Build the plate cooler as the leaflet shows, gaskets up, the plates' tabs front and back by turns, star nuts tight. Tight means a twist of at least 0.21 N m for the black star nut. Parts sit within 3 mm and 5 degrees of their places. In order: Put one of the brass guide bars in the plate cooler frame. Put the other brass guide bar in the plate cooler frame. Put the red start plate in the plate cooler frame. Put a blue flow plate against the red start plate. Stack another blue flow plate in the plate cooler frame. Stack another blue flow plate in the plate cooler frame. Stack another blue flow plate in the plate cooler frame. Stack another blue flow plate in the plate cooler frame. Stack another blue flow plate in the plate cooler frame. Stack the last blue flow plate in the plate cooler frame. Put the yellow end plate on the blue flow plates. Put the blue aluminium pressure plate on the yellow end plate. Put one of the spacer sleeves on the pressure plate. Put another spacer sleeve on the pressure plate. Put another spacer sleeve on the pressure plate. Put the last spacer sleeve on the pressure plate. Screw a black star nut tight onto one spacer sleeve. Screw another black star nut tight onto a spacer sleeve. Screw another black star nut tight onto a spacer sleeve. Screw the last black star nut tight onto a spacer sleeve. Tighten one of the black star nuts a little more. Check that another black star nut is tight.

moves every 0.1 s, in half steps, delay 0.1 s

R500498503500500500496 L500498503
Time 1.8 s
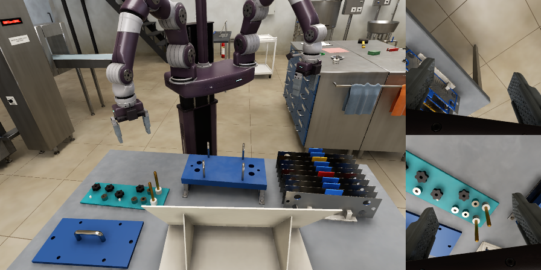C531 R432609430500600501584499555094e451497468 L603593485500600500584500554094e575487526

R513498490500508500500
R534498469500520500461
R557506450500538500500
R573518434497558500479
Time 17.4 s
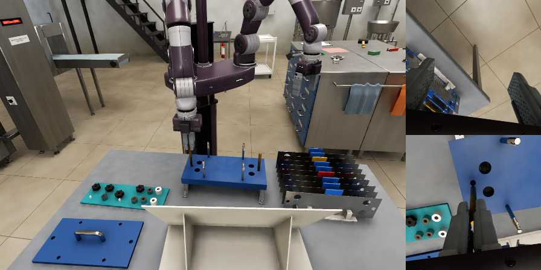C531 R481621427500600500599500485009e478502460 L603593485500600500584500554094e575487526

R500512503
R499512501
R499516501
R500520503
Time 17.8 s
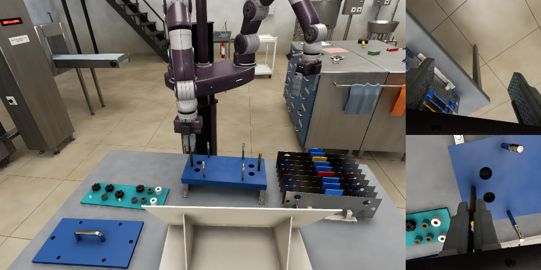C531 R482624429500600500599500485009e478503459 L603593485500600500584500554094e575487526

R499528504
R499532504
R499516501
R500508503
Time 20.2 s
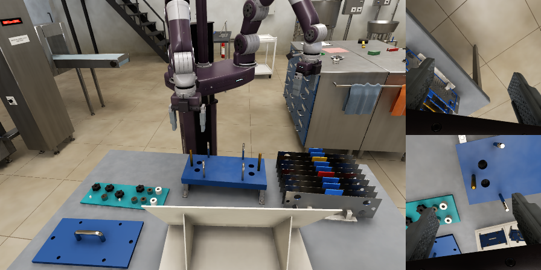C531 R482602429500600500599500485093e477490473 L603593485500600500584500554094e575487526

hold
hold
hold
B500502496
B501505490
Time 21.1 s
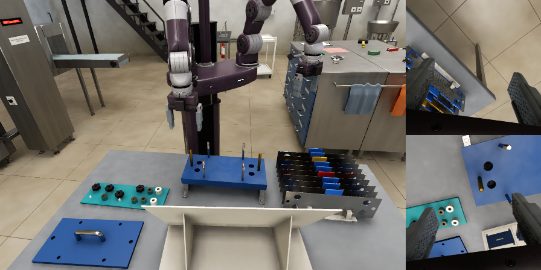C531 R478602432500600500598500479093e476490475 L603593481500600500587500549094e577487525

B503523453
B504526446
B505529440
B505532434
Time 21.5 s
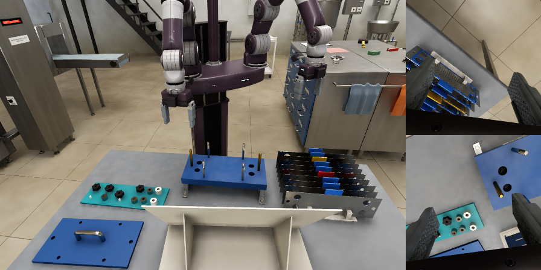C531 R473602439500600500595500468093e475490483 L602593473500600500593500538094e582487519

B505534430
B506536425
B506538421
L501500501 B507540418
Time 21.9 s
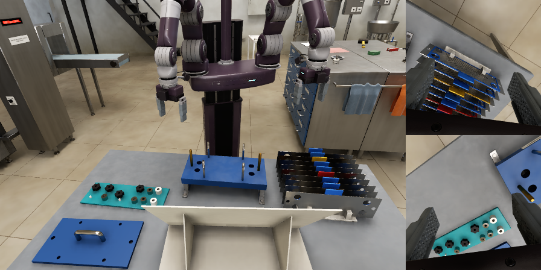C531 R465602453500600500586500449093e476490495 L598593460500600500598500519094e588487509

B507541416
B508542414
B507543412
B508543411
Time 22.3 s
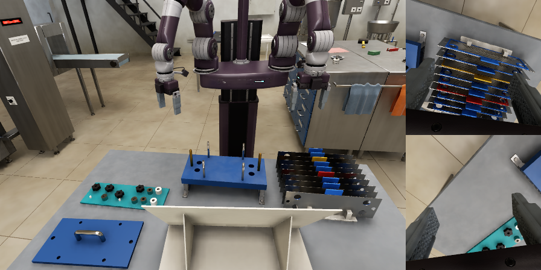C531 R459602473500600500569500428093e481490509 L590593444500600500600500491094e592487496

B508543412
B508542413
B507541414
B507540417
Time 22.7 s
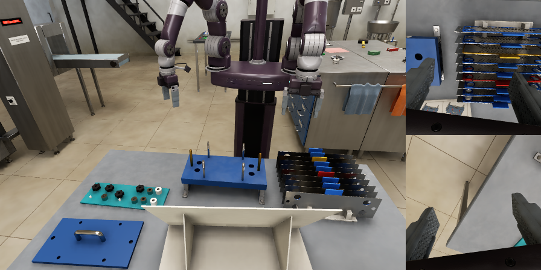C531 R459602493500600500549500413093e489490523 L578593432500600500594500467094e593487481

B506539420
B506537423
B506535428
B505533433
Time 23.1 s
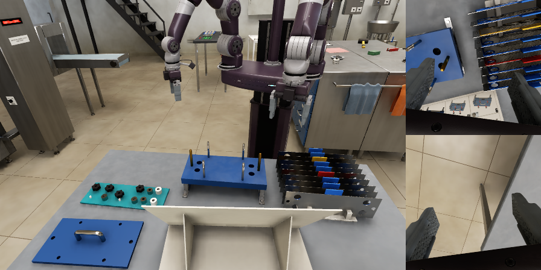C531 R462602508500600500530500405093e499490533 L566593425500600500586500448094e591487468

B505530438
B504528443
B504525449
B503521456
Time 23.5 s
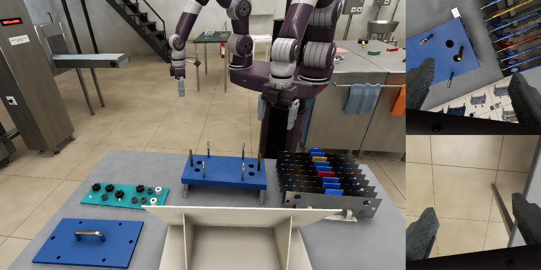C531 R469602523500600500511500401093e508490538 L554593420500600500573500432094e587487458

B502517464
B501514471
B501511478
B501507486
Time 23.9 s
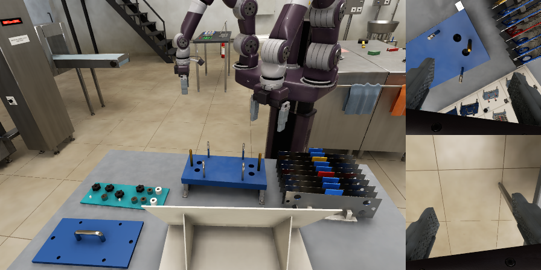C531 R473602529500600500501500400093e515490541 L547593418500600500566500425094e584487453

hold
hold
hold
hold
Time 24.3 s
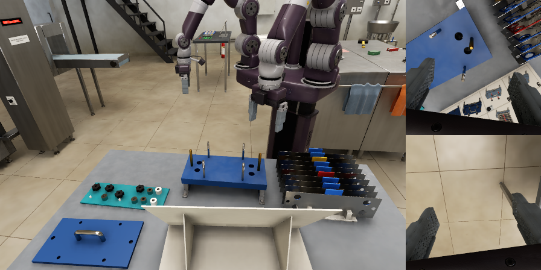C531 R473602530500600500499500400093e516490542 L546593418500600500565500424094e583487452

hold
hold
hold
R501506501e500508500 L501506501e500508500
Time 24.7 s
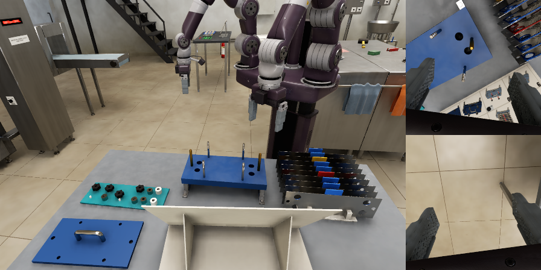C531 R473602530500600500499500400093e516490542 L546593418500600500565500424094e583487452

R501522501e500522500 L501522501e500524500
R501538501e499540499 L501538501e499540499
R503550500e496548499 L503550500e497548497
R503554500e494550497 L503554500e496550496
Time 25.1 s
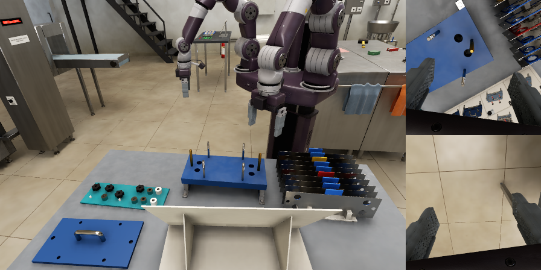C531 R473608530500600500499500400093e516495542 L546599418500600500565500424094e583492452

R503548500e497548500 L503550500e497548497
R501544501e500546500 L501544501e500544500
R501540501e500544500 L501540501e501544501
R501538501e503542500 L501538501e501542501
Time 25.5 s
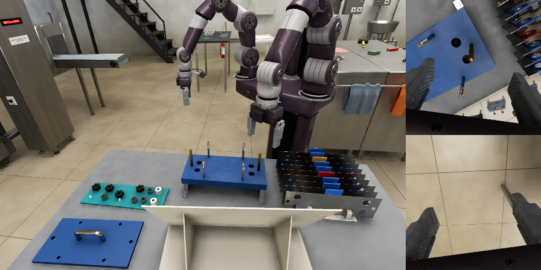C531 R473619530500600500499500400093e515505541 L546610418500600500565500424094e582502451

R503530500e507538502 L503528500e504538504
Re507522502 L503514500e504522504
hold
R501498501
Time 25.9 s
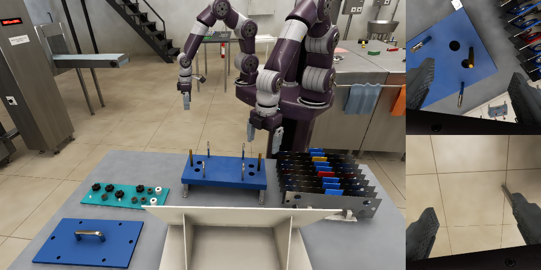C531 R473624530500600500499500400093e516512542 L546614418500600500565500424094e583509452

hold
hold
R495498486497488511500 L506500486489494511500
R486496469494474523500 L512502469476486524500
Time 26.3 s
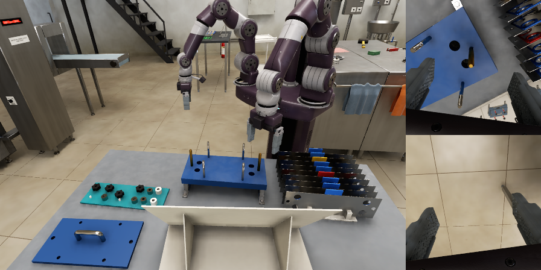C531 R473624530499600500500500400093e516512542 L546614418499600499565500424094e583509452

R477492450492460535500 L522504454466480536500
R471488439490452544500 L528506445460476539485
R474484439492452544500 L527508454463474539500
R477484445494458540500 L526508464468476534500
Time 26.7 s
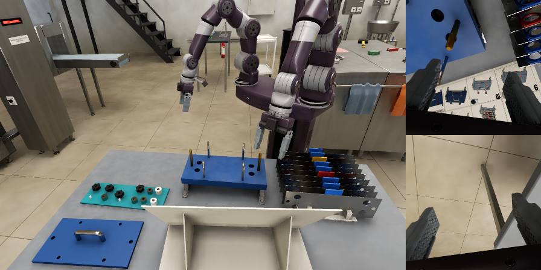C531 R469623521479597492525498403093e520511540 L549616409480595477574500433081e590507454

R478484446495458538500 L532510466470472529480
R475480440497452545500e509502489 L547514460470458527500
R477476433499446551500e502502484 L564518457470442524484
R481472426501444552500e500506483 L574518461476430512500
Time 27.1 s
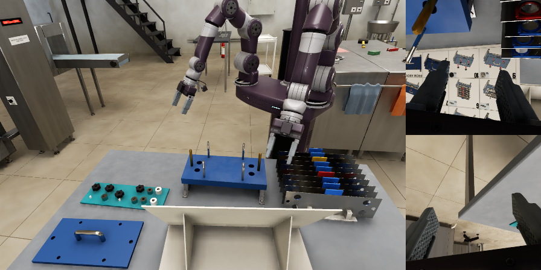C531 R462619508453585477557509418093e524511538 L557619400469580449589506455046e592509453

R484472426502442551500e497512486 L577514470483424503486
R485470428504440550500e494516489 L574510481489422497500
R488468428505438548500e489518491 L568508492494422497489
R494468431506436547500 L564506499497420497500
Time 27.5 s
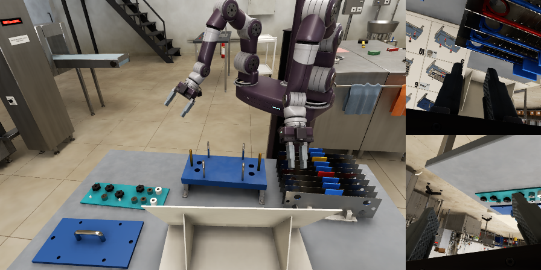C531 R459614493440567456578535448093e523513535 L572622395498573432600507505018e587513449

R498470432505436545500 L561504505499420499500
R499470434504436544500 L556506512501420501500
R501470438505436542500 L551506515501420504500
R505470442507434544500 L546506519504420504500
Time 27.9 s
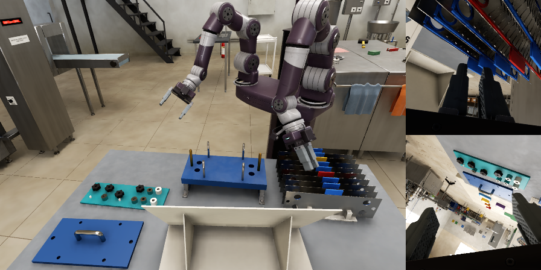C531 R458609480445553436579559481093e519517534 L582623395530573439585508552017e580515446

R509470444504434544500 L542508523504420504500
R511470445502436545500 L536510523507422504500
R511472448502436545500 L529510524511428503500
R512472452502436545500 L520508520513444502500
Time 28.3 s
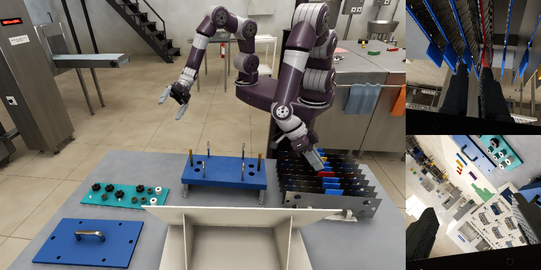C531 R459602467468540414553583519093e513520533 L591625400557577471538507592017e578518440

R513472456501438547500 L510506516511460500500
R513474459501438547500 L506502509508480500500
R515476463502438548500
R515476466501440550500 L501498501500500500500
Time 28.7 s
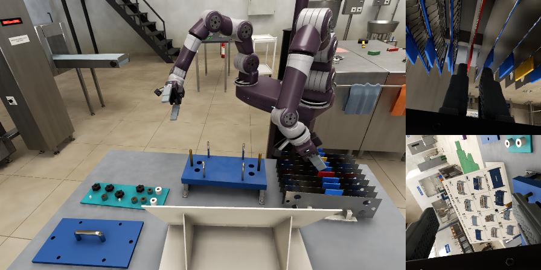C531 R462597457496536407511593535093e506524531 L593627402561579491515500599017e579521435

R515476466501440550500
R516478468504440550500
R515480469505442548500
R513480473504446547500
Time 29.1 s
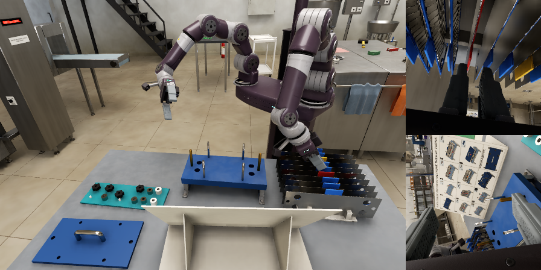C531 R464593451520540410468589532093e501527527 L593626402561579491515500599017e579521434

R512482478504450544500
R509486483504458538500
R506490489504470527500
R503494494501486513500
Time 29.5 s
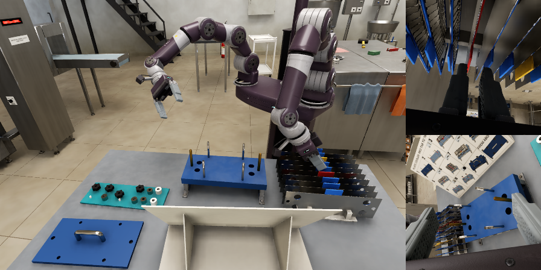C531 R466590445537552423431571515093e499530522 L593627402561579491515500599017e579521435

hold
R501498501500500500500
hold
hold
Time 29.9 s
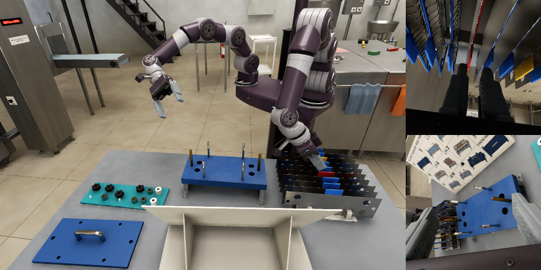C531 R466590445538554425428569513093e499530521 L593627402561579491515500599017e579521435

hold
hold
L503498503
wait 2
L503500500
L513512493
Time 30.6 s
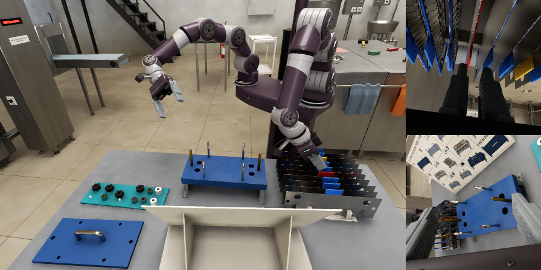C531 R466590445538554425428569513093e499530521 L593626402561579491515500599017e579521435

L521526488500498500500
L524536488
L523538495
L516526499
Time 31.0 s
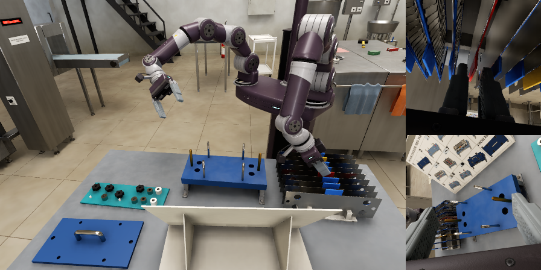C531 R466590445538554425428569513093e499530521 L597632400561579492514500599017e579524431

R503498503 L507512502
hold
hold
L501498501500500500482
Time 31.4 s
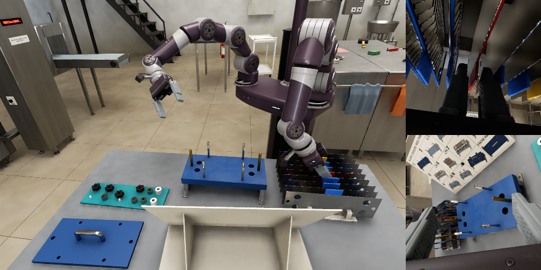C531 R466590445538554425428569513093e499530521 L599635400561579491514500599017e579527429

hold
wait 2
L501496501
L501482501
L501462501
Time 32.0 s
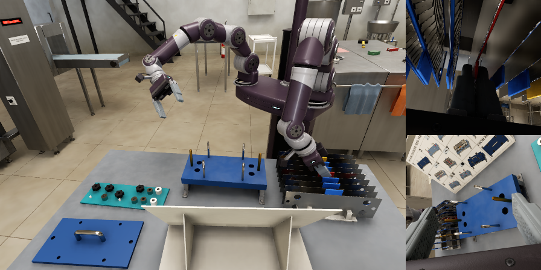C531 R466590445538554425428569513093e499530521 L599635400561579491514500599006e579527429

L500442503
L500428503
L501412501500500500500
L501402501
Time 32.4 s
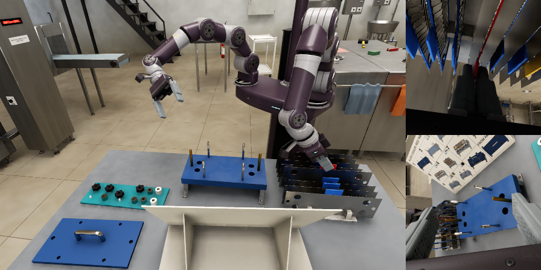C531 R466590445538554425428569513093e499530521 L598627400561579491515500599006e583519434

L501412501
L501432501
L501462501
hold
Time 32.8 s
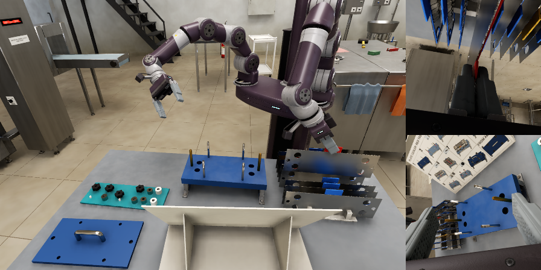C531 R466590445538554425428569513093e499530521 L598607400560579491515500599006e588510443

hold
hold
L494486503502514493500
L486472505504528484500
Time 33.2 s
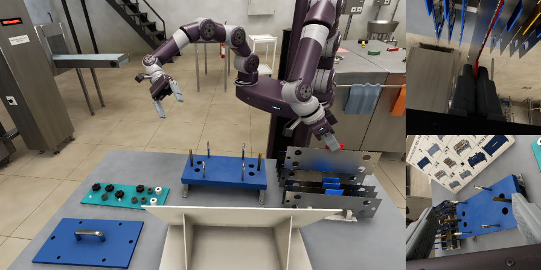C531 R466590445538554425428569513093e499530521 L598606400561579491515500599006e589509443

L470468510510544476500
L460472511513556470500
L453478512513562465500
L449480514510564462500
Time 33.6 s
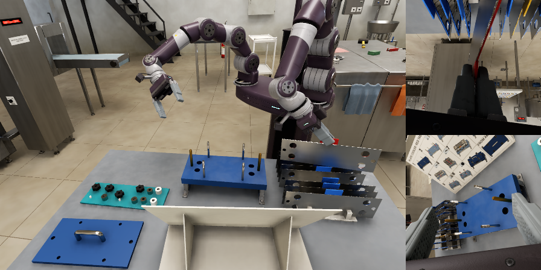C531 R466590445538554425428569513093e499530521 L593601401568570477542490590007e584509448

L446484513509564461500
L443488513508562459500
L440492513505562459500
L438496513502562459500
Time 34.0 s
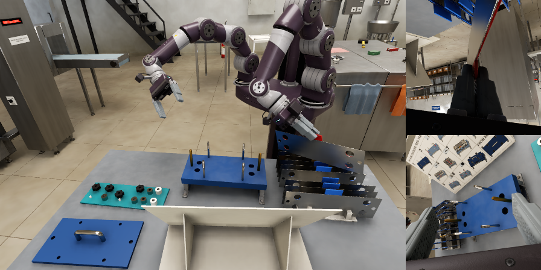C531 R466590445538554425428569513093e499530521 L583598403569555452569471566007e575511455

L435500516501562458500
L435504519499562456500
L432506519495560458500
L429510522492560457500
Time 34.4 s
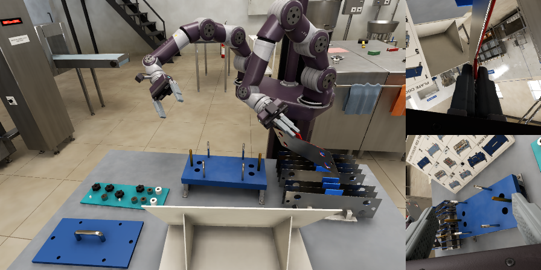C531 R466590445538554425428569513093e499530521 L569597407555536424578447532007e564516463

L429514525491562456500
L426518527489562457500
L425520532488562459500
L423522536488562459500
